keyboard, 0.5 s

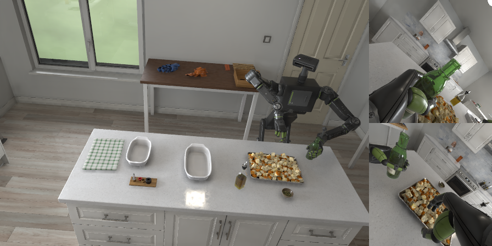R 757 1212 1534, 0 100 -3, 16 -3 -99, 48, tips 15 16 124, 24 78 125, 6 78 125, -10 41 66, -21 39 60. L 946 1234 1438, -96 5 -28, -28 4 96, 16, tips 16 -34 122, 21 -70 124, 5 -60 124, -12 -65 121, -27 -86 109. Base. Camera 1367, 4 59 81, 100 -6 0

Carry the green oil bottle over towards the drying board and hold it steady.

L> a3 r29 w104 e2 x15 thumb -1 1 1 middle 0 -1 1 little 0 1 0
